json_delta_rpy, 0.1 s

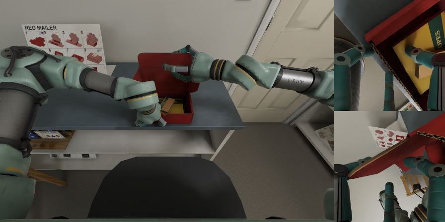R 532 -21 1034, 55 81 -20, -67 29 -68, 60, tips 0 -38 146, 33 18 146, -33 19 146. L 442 64 827, 37 -1 -93, 93 0 37, 61, tips 0 39 146, 33 -19 146, -33 -19 146. Base. Head 0 49. Camera 101 -1 1271, 66 0 -75, 0 -100 0

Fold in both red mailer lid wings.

{"right": {"position": {"x": -1.9, "y": 1.4, "z": -1.7}, "rotation": {"roll": 0.4, "pitch": -3.9, "yaw": 0.5}}, "left": {"grip": 0.42, "thumb": {"thumb_x": 0.0, "thumb_y": -1.6, "thumb_z": 0.2}}}
